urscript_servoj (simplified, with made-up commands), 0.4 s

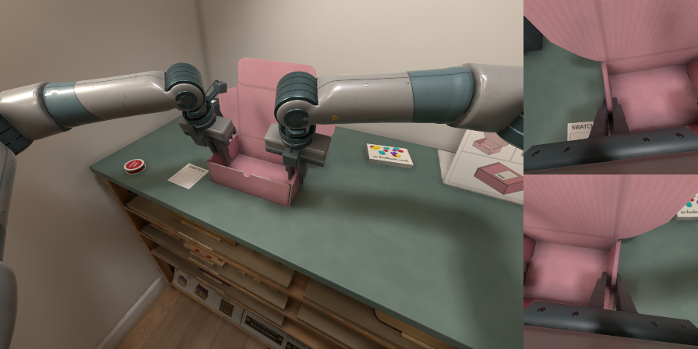R joints 104 13 -94 108 -99 90 -72, 590 21 41, 37 -6 -93, -22 -98 -2, 18. L joints 98 50 -89 115 79 -80 53, 635 238 33, 37 -9 -92, -22 -98 0, 9. Torso joints 549. Base. Head 12 40. Camera 136 19 424, 75 16 -65, 21 -98 0
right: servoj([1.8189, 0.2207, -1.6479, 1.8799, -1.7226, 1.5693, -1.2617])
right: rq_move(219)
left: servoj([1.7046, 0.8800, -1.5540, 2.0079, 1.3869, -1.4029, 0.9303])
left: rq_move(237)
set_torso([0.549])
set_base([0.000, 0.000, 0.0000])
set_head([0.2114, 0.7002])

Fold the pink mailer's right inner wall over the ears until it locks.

right: servoj([1.8221, 0.2165, -1.6530, 1.8746, -1.7131, 1.5819, -1.2704])
right: rq_move(238)
left: servoj([1.6927, 0.8803, -1.5609, 2.0029, 1.3833, -1.3948, 0.9237])
left: rq_move(247)
set_base([0.000, 0.000, -0.0003])
